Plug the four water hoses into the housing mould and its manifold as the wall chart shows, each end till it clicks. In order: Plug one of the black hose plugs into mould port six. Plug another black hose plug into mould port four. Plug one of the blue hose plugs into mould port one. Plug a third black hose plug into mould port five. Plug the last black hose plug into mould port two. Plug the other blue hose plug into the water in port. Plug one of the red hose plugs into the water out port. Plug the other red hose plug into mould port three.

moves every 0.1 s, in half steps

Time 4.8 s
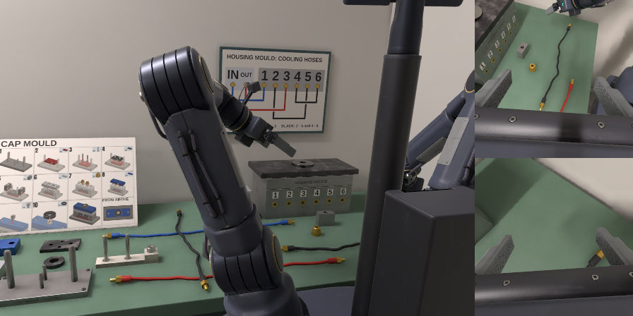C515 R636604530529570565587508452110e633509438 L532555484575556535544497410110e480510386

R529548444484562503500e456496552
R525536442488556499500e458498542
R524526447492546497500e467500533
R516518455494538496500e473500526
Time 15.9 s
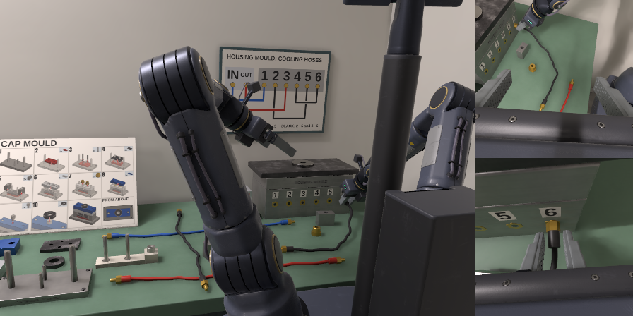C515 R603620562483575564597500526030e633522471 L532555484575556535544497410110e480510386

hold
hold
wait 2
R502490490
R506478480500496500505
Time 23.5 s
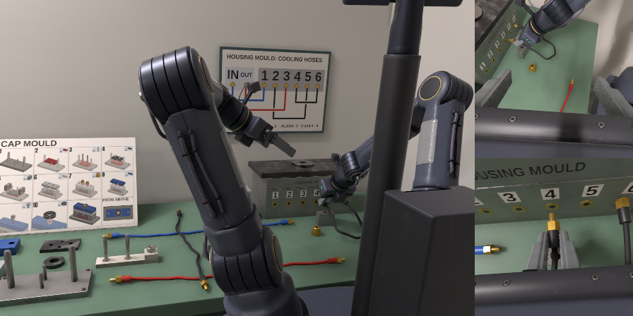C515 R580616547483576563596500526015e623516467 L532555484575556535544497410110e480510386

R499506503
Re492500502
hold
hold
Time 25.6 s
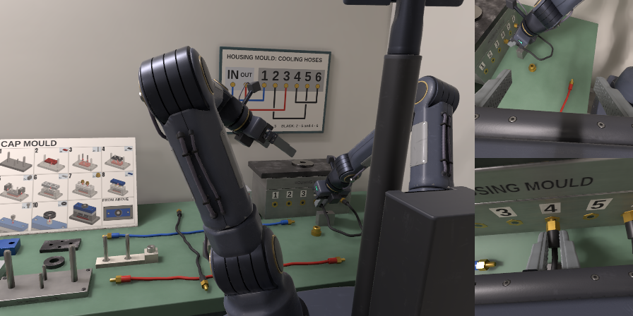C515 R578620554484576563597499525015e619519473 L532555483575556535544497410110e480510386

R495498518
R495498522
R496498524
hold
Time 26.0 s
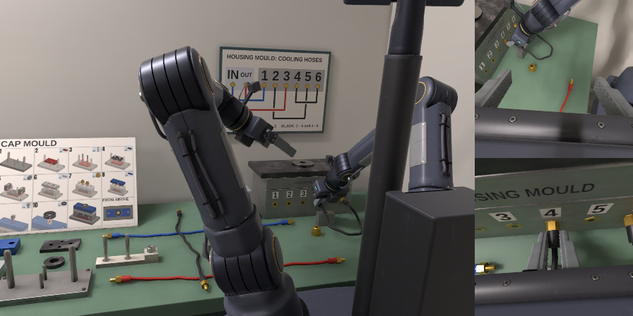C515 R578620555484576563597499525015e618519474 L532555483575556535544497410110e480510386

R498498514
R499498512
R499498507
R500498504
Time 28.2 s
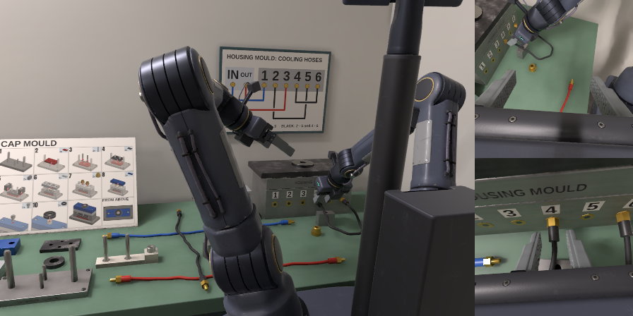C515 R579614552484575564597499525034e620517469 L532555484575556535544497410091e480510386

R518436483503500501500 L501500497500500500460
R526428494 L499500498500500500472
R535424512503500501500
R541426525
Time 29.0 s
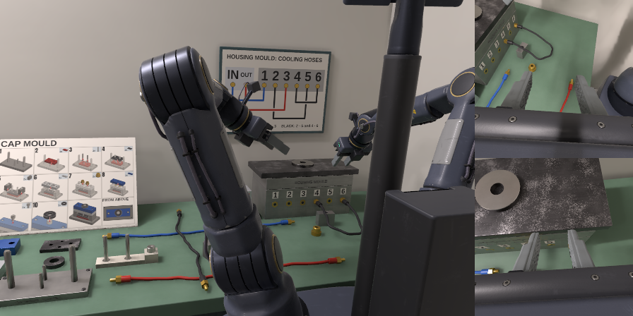C515 R595581561483573566597500525038e634513454 L532555484575556535544497410056e480510386

R544422537
R543424535
R546422536503500501500
R547422538
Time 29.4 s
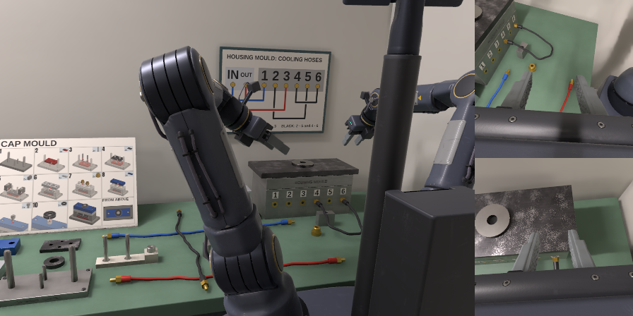C515 R605565569482572567597500525038e636514454 L532555484575556535544497410056e480510386

R546420536503500501503
R543422535e517520527
R542428533504500500500e523526535
R539438530e519526535
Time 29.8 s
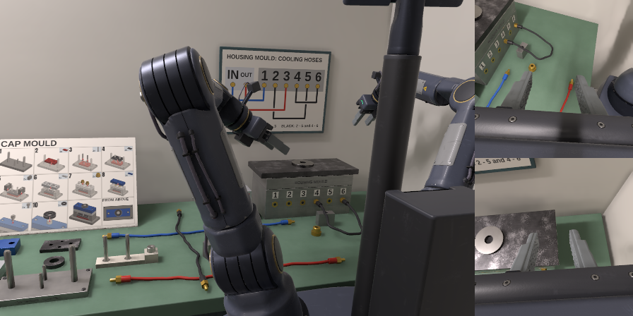C515 R614549577482571568597500525041e639518460 L532555484575556535544497410056e480510386

R525454521e509518529
R517468512
hold
R502494499
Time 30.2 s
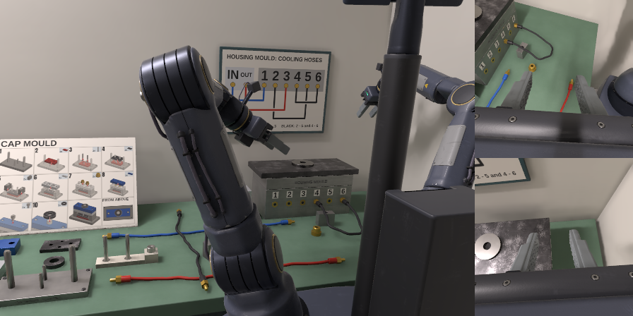C515 R617543580482571568597500525041e640521465 L532555484575556535544497410056e480510386

hold
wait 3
R498498496 L500498496
hold
hold
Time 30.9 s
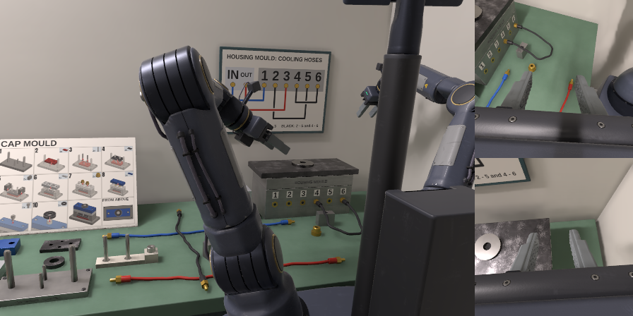C515 R617543580482571568597500525041e640521465 L532555483575556535544497410056e480510386

L498500496
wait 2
L502498499
L505498506504500500500
L514500520509500500500
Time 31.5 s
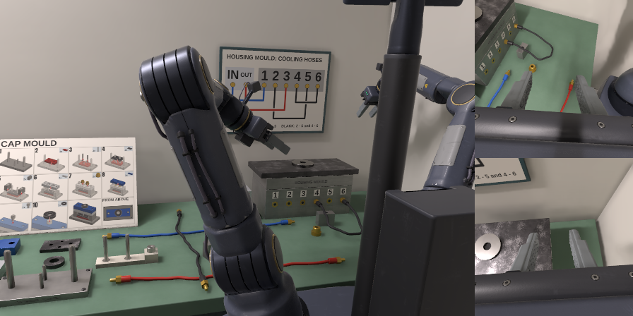C515 R617543580482571568597500525041e640521465 L532555484575556536544498410056e480510386

L525504535513500498500
R499498498 L535508550516500497500
L540512561519500498500
L544516574522498496500e504496569
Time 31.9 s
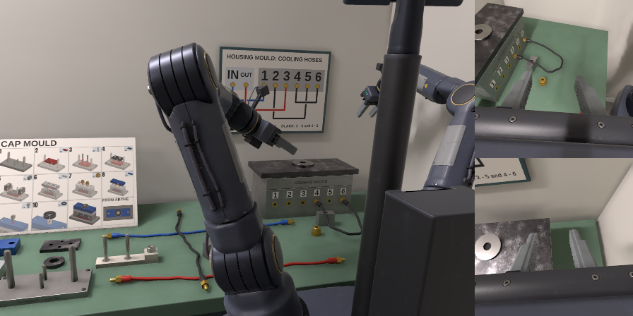C515 R617543580482571568597500525041e640521465 L539557495575551541544507411056e481508396

L543522581522494496500e497502579
L540532589522490496500e491508588
L538540590521486497500e485516595
L528552588517482499500e476528600
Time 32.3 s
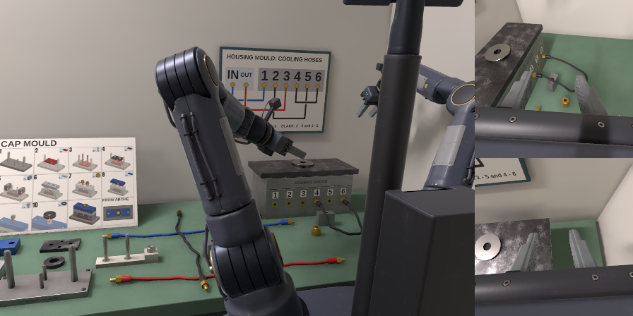C515 R617543580482571568597500525041e640521465 L549564514574542553550520416056e480510415

L517562583513478498500e468540601
L506570573505476502500e461552596
L495578560496474506500e455562588
L488584545490476507500e448574582
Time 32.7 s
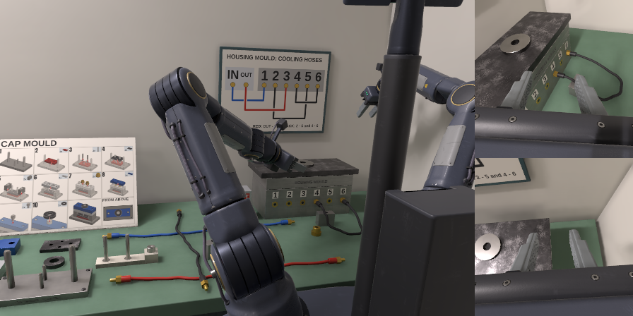C515 R617543580482571568597500525041e640521465 L551580531562541566563524426056e472521435

L483584526484480508500e445580570
L480582509477486508500e444586560
L481576493475492507500e448586549
L484566481474496506500e452584538
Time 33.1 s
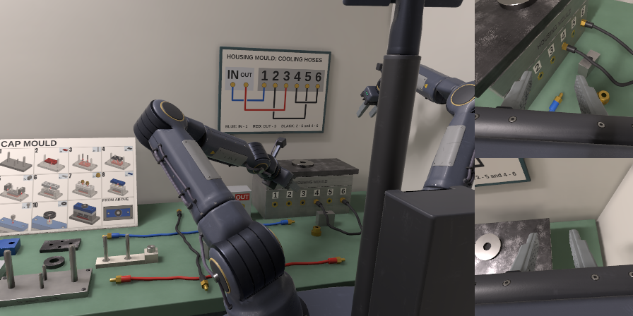C515 R617543580482571568597500525041e640521464 L547598534552555565569516430056e460539448

L490554474473500504500e456580528
L492542469475506503500e463574520
L493530470480508500500e470562512
L494520474484506499500e477552508
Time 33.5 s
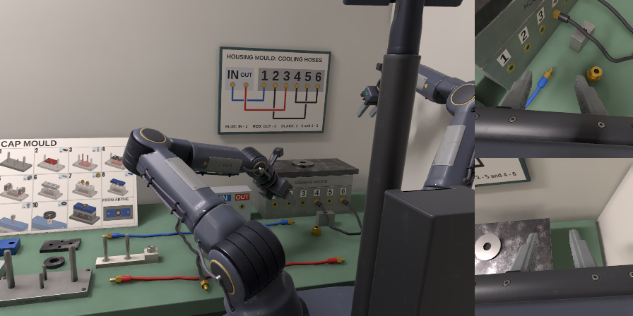C515 R617543580482571568597500525041e640521464 L545608528553567552567505426056e452554453

L497512479488506499500e485538505
L498506487e490522502
L499502494498502501500
hold
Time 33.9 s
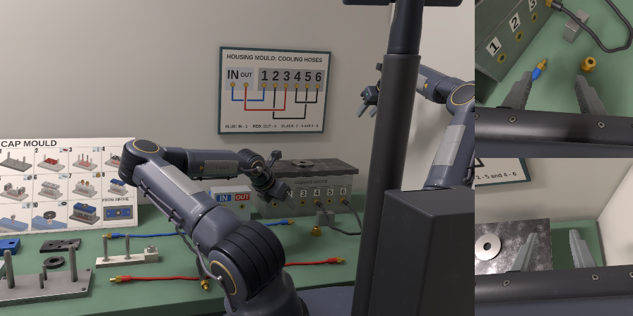C515 R617543580482571568597500525041e640521464 L545610526555569547565500424056e449559453

hold
L501506506500500500494
L503514516500500500491
L506528531
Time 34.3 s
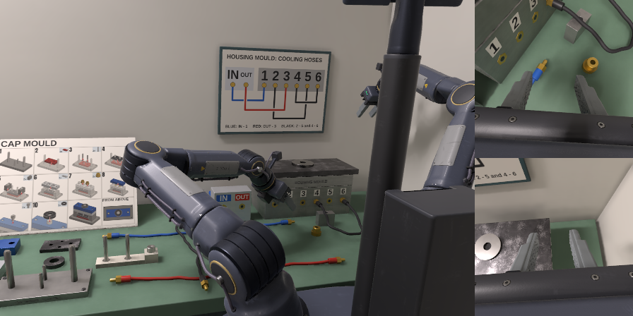C515 R617543580482571568597500525041e640521464 L545611528555570546565500424049e450561455

L506538541
L509546542
L507550539
L506546526
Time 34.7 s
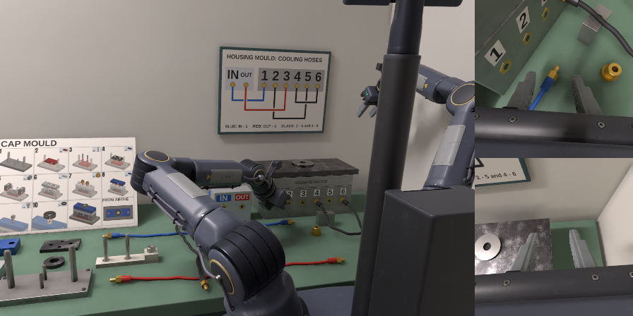C515 R617543580482571568597500525041e640521464 L547622537555570546565500424047e454568462

L502540514
L501534506
L501526502
L499518498
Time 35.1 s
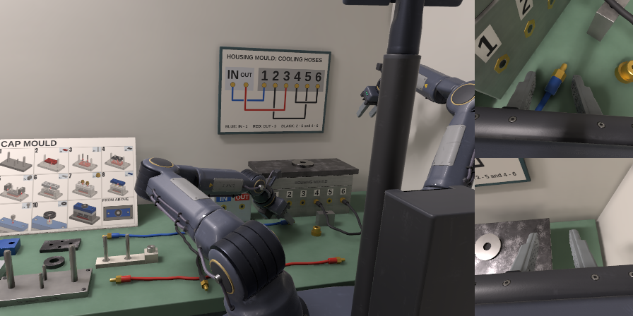C515 R617543580482571568597500525041e640521464 L548629539555570546565500424047e455573464

L499508498
L498502496
L499500498
hold
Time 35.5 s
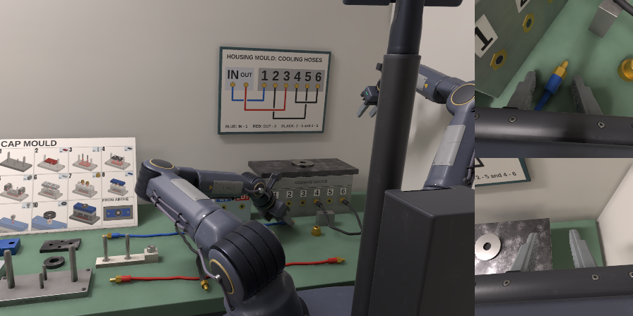C515 R617543580482571568597500525041e640521464 L547631539555570546565500424047e455573464

L499498498499500498460
L498498496499500498460
L498498496502500499460
hold
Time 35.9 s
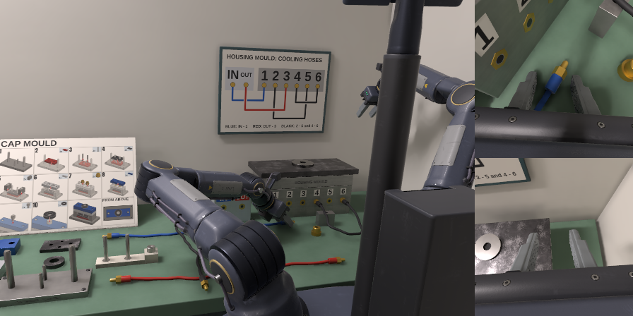C515 R617543580482571568597500525041e640521464 L547631539555569547565500424037e455574464

L499498498500500500463
L499500498
hold
hold
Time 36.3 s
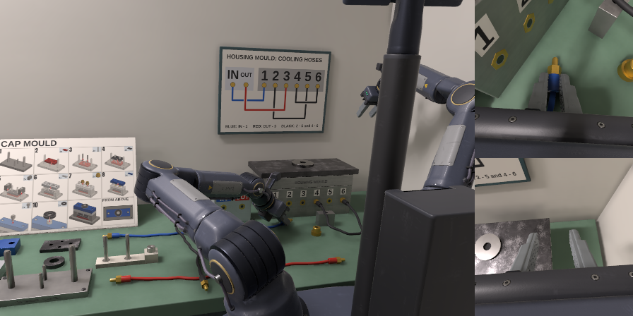C515 R617543580482571568597500525041e640521464 L547631539555569547565500424014e455574464

hold
hold
hold
hold
L499492498500498500500
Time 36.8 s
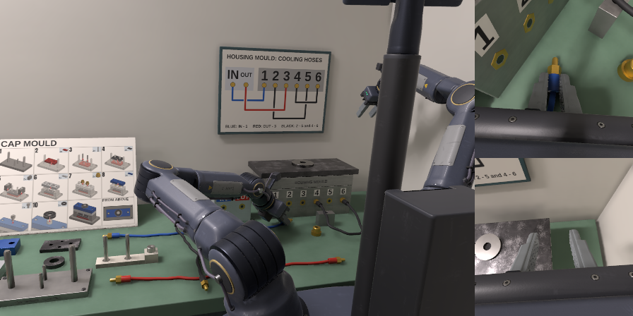C515 R617543580482571568597500525041e640521464 L547631539555569547565500424014e455574464

L499484498500496500500
L500472500500490500500
L498466501500482500500e513460498
L496464502501474502500e516450497
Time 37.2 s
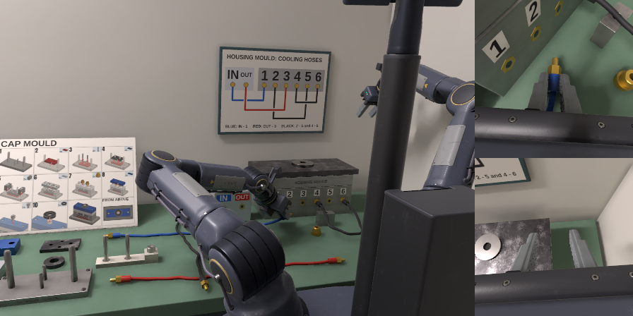C515 R617543580482571568597500525041e640521464 L547625540550570552572500431014e456568464

L496466500501466502500
L496466497500464500500
L496470495500464500500
L495472489500464500500
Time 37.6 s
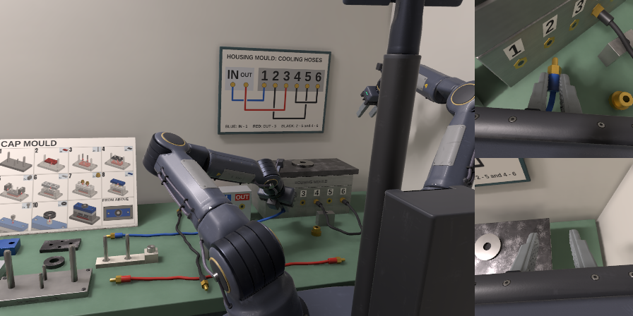C515 R617543580482571568597500525041e640521464 L546618540534570563588500453014e461556463

L496472482500464500500
L496472478500464500500
L498474477500464500500
L495480480500462500500
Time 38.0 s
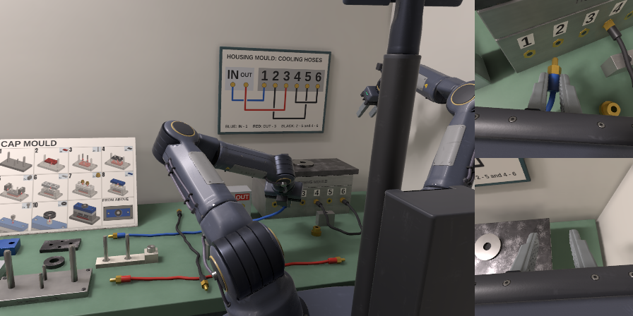C515 R617543580482571568597500525041e640521464 L546613536518570569597500475014e467550463

L493486486502462499500
L492496493502464499500e535500519
L491508500500464500500
L490516507498466501500
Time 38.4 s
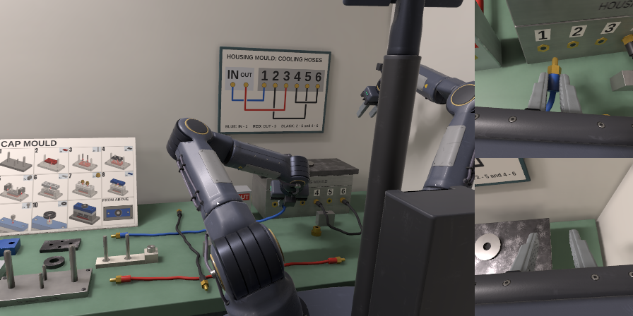C515 R617543580482571568597500525041e640521465 L544613535496569572600500505014e475548467

L490518511500466500500
L490520511500472500500
L492520511500480500500
L494518510500488500500
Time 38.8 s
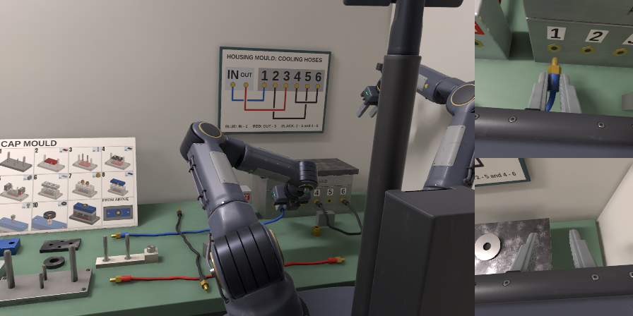C515 R617543580482571568597500525041e640521464 L542618538483570570597500524014e482551472

L494512507
L496506502500498500500
L497500499
hold
hold
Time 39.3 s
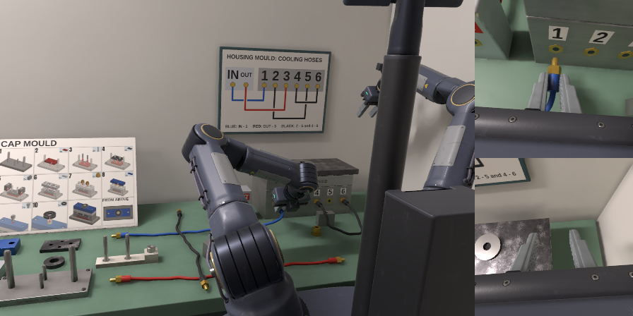C515 R617543580482571568597500525041e640521464 L542619539481570569597500525014e483552473

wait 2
L498498501
L496498506
L494498507
L494498507
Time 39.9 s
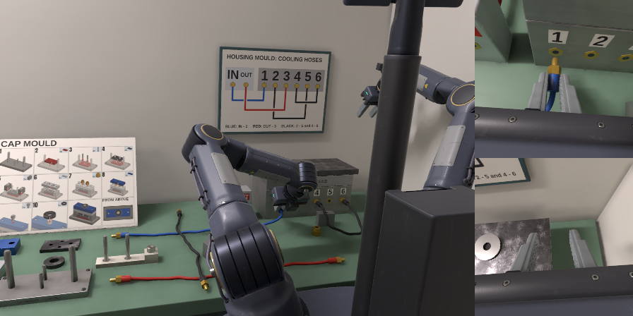C515 R617543580482571568597500525041e640521464 L541619540481570569597500525014e483553473

L496498506
L497498508
L497498508
L496498506
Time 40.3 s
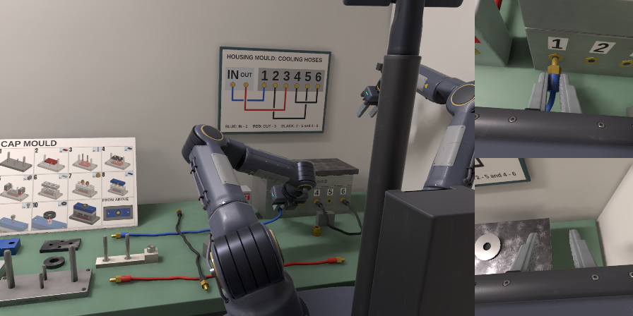C515 R617543580482571568597500525041e640521464 L541619542481570569597500525014e483553473

L496498506
L497498508
L495498509502500499500
L496498511
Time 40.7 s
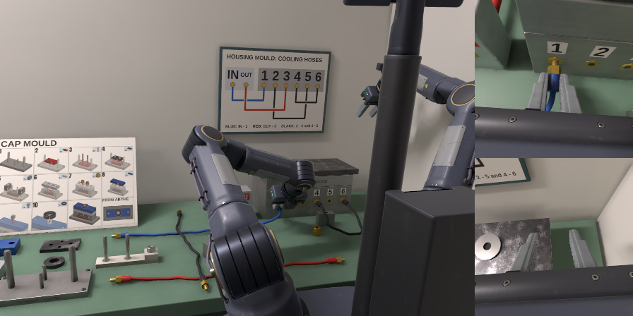C515 R617543580482571568597500525041e640521464 L540619544481570569597500526014e483553473

L495498513
L495498513
L493498514
L493498519
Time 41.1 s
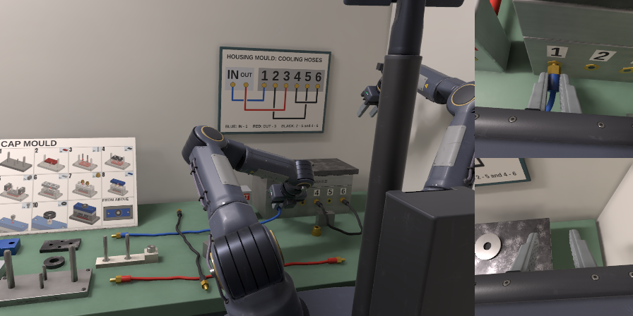C515 R617543580482571568597500525041e640521465 L540619545482570569597500525014e483554473

L492498521
L491498522
hold
hold
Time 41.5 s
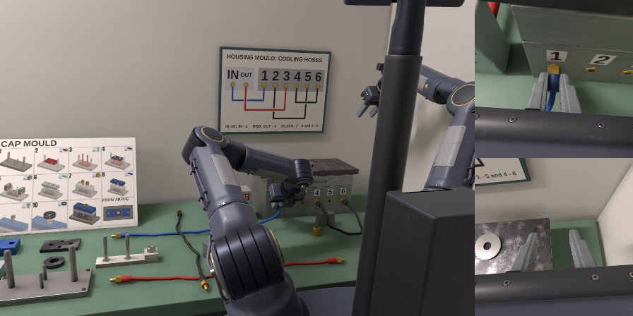C515 R617543580482571568597500525041e640521465 L540619546482571568597500525014e483554473

L494498512504500500500
L495498509
L495498504
L498498501
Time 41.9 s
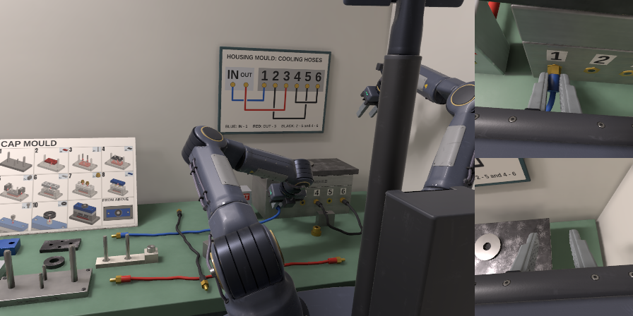C515 R617543580482571568597500525041e640521465 L540619546482571569597500525014e483554473

L499498498
L499498494
hold
hold
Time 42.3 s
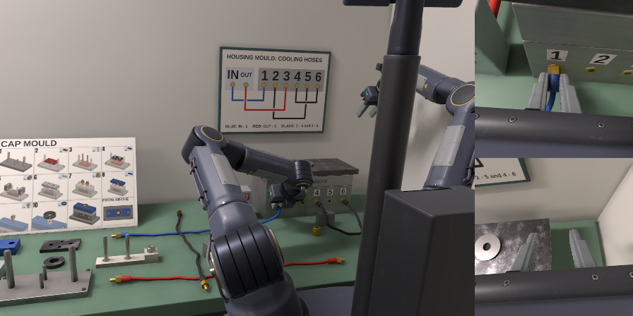C515 R617543580482571568597500525041e640521465 L540619546482570570597500525014e483554473

L499496494500500500516
hold
hold
hold
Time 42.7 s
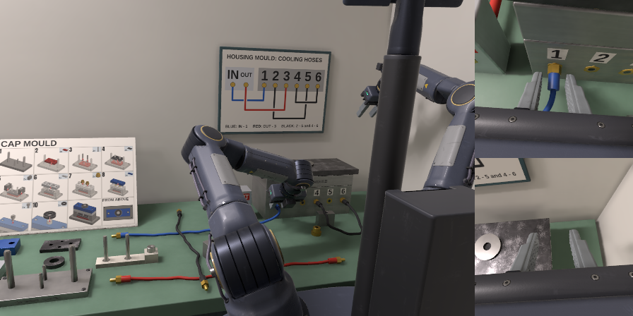C515 R617543580482571568597500525041e640521464 L540619545482570570597500525030e483553473

L499500498
hold
hold
hold
L500490491
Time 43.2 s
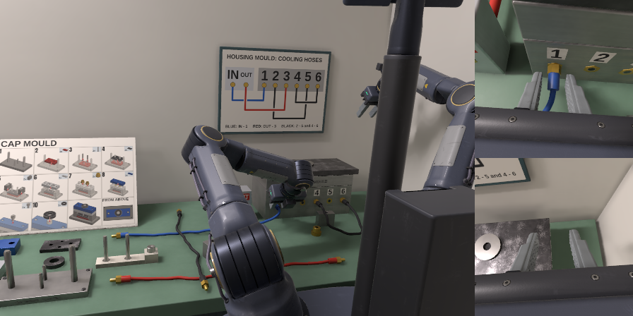C515 R617543580482571568597500525041e640521464 L540619545482570569597500525030e483554473

L501480484500500500503
L505466473e496484491
L507456463500500500505e494478487
L510444455
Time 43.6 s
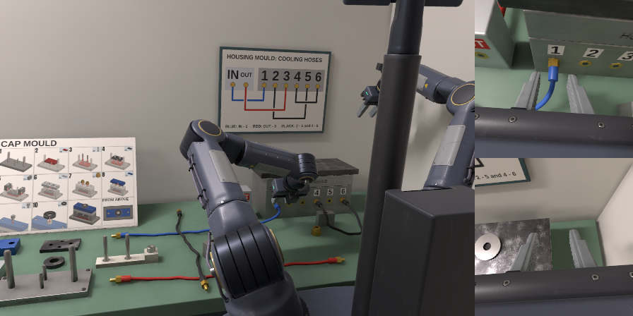C515 R617543580482571568597500525041e640521464 L541611539482570570597500525035e482550471

L510440451503502501500
L501444451
L487450453500502500503
L459464460500500500500
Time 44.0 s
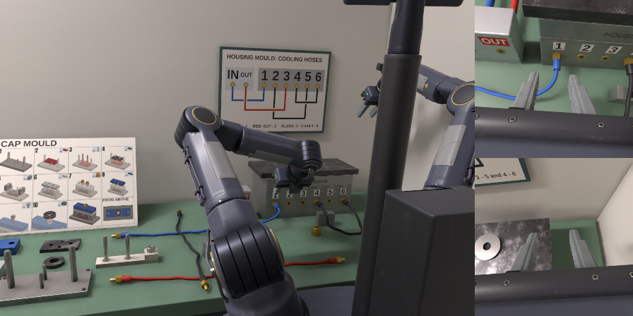C515 R617543580482571568597500525041e640521464 L542601530483569571597500523038e480541464

L435478465503500501500
L415490469e431484442
L403496473500502500504e424490432
L395498474e425486420
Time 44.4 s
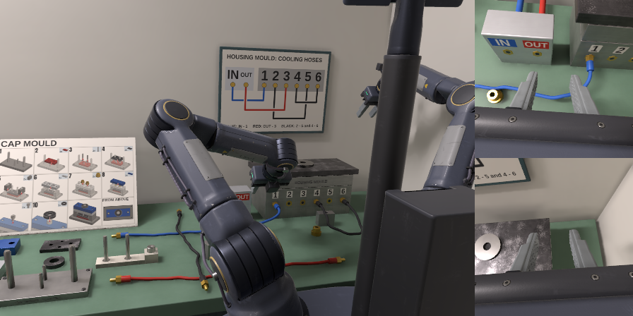C515 R617543580482571568597500525041e640521465 L524598524483568571597500523042e465536451

L399498479e437486419
L402500493503500501500e447492425
L403500510e456500435
L405498529500502500500e464508453
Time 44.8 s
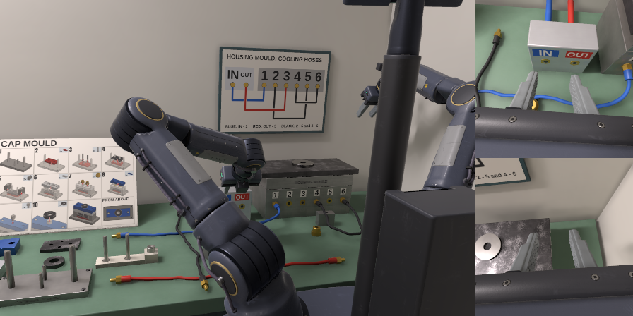C515 R617543580482571568597500525041e640521465 L500598523484567572598500522042e453534434

L407498546500502500500e468518471
L410498553e472522487
L413500554503500501500e475526494
L416504551503502501500e478528499
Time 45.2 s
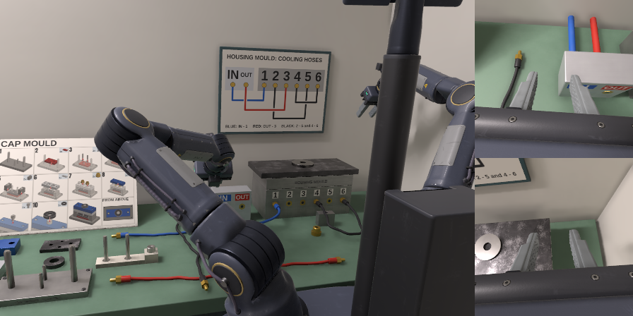C515 R617543580482571568597500525041e640521465 L480598535484567573598500521042e447539430

L418512546e477532502
L424526536e476538505
L432544525503500501500
L443554516
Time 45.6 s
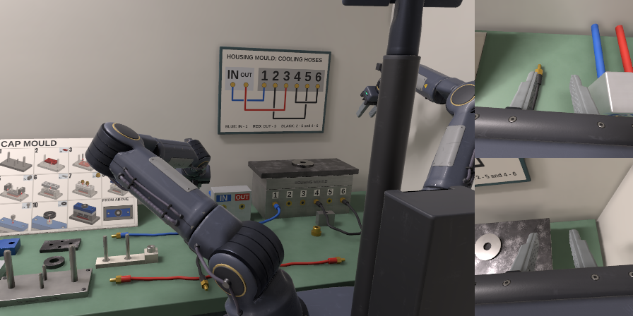C515 R617543580482571568597500525041e640521465 L464606543485566573598500520042e442546430

L453554509503502501500
L469542504
L480526500
L491510500
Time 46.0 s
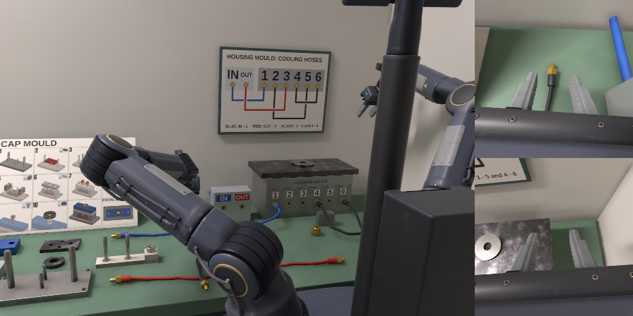C515 R617543580482571568597500525041e640521464 L458614544485566574598500519042e439552431

L497502499
hold
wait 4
L502498499
hold
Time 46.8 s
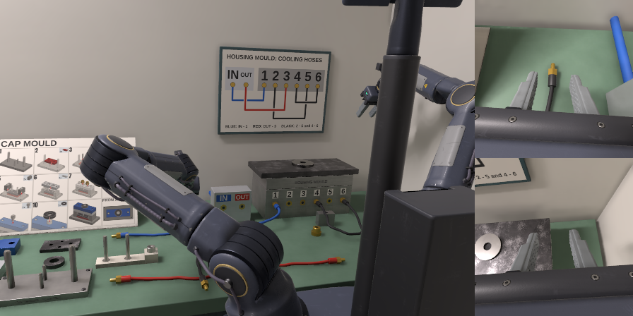C515 R617543580482571568597500525041e640521465 L458614544485566574598500519042e439553431

L501498497
hold
L499498498500500500497
L499504503
L501512506
L499522512499500498500
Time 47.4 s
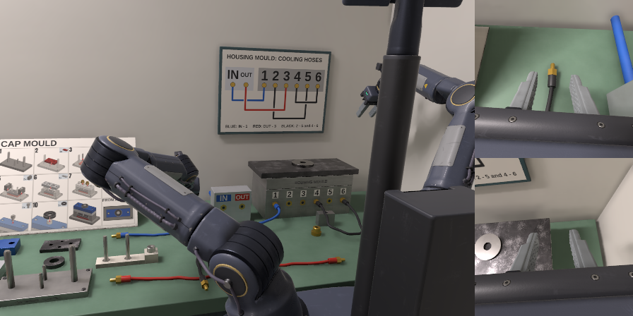C515 R617543580482571568597500525041e640521465 L458615545485566574598500519042e439554432

L495530518497500499496
L496536520497500499500
L498536519497500499500
L498536514
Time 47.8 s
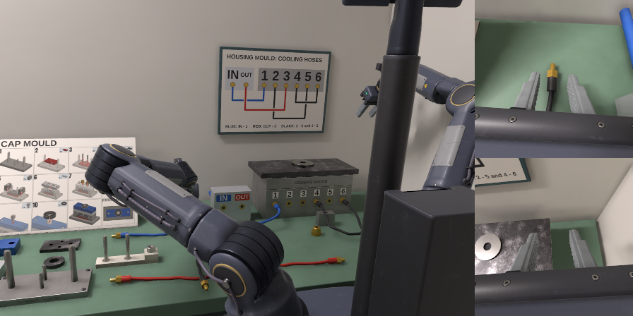C515 R617543580482571568597500525041e640521465 L457622549486567573598500519036e439559437

L498530510e497530517
L499524503500500500500e496526511
L499520498
L501514497
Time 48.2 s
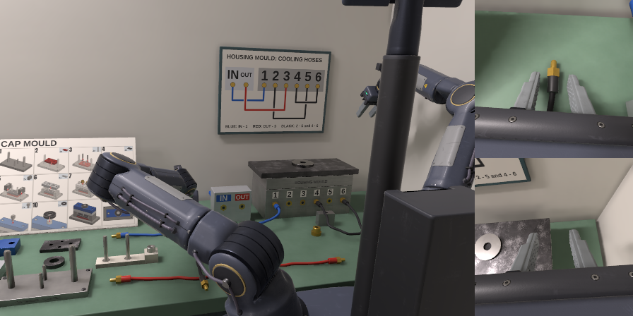C515 R617543580482571568597500525041e640521464 L456630551486568572598500519036e438564439

L501508497
hold
hold
hold
L500498500500500500464
